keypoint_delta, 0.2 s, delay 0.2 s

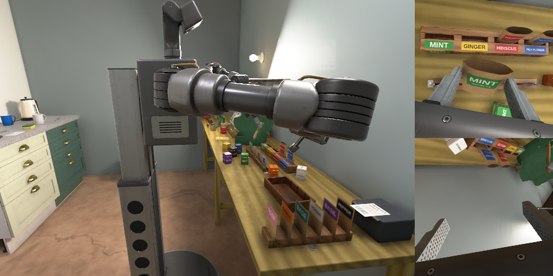R 404 233 825, 37 41 84, -82 -28 50, 110. L 305 278 1225, 46 88 -10, -9 -6 -99, 63. Base. Camera 483, 0 28 96, 100 1 0

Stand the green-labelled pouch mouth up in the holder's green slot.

R500500500 L537549577565459520550455512 B500500500
